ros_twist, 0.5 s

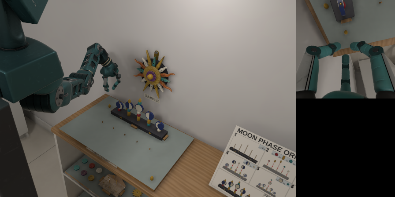R 642 185 160, 0 0 -100, -65 76 0, 25, tips 0 -21 153, 18 10 152, -18 11 152. Base. Camera -302 -552 952, 72 37 -58, 50 -86 8

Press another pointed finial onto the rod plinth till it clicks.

twist: {linear: {x: 0.000, y: 0.000, z: -0.095}, angular: {x: 0.00, y: 0.00, z: 0.00}}
gripper: {position: 0.025}
thumb: {thumb_x: 0.000, thumb_y: 0.000, thumb_z: 0.000}
index: {index_x: 0.000, index_y: 0.000, index_z: 0.000}
middle: {middle_x: 0.000, middle_y: 0.000, middle_z: 0.000}
cmd_vel: {linear: {x: 0.000, y: 0.000}, angular: {z: 0.000}}
